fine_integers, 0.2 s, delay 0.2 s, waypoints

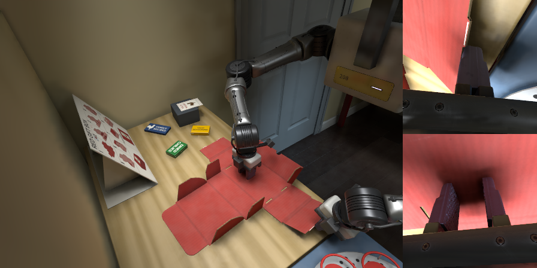R 571 -61 16, -4 -1 -100, -8 100 0, 32. L 538 234 33, 3 -40 -92, -7 91 -40, 0. Base. Camera 974 414 694, -35 -70 -62, -85 51 -10
57136,-6077,1608,1177,-30969,89,3200,53782,23381,3304,-1102,30569,-6423,0,0,0,0

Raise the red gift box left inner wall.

56816,-6216,812,1294,-30603,82,3200,53746,23352,3170,-1107,30568,-6433,117,-3,-18,3
